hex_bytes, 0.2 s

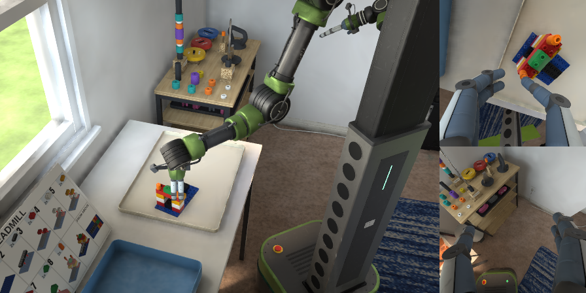R 551 804 1819, -32 69 65, 89 0 45, 126, tips 0 -75 146, 12 74 147, -12 74 147. L -104 1034 1025, 0 100 0, -6 0 100, 27, tips 0 23 146, 12 -21 147, -12 -21 146. Base. Camera 1166, 2 63 78, 100 -4 0

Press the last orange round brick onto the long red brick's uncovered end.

8008048028008008000008008008008008008008008008007FF8057E6800800800CB08007F07F1800800800800800800800800800
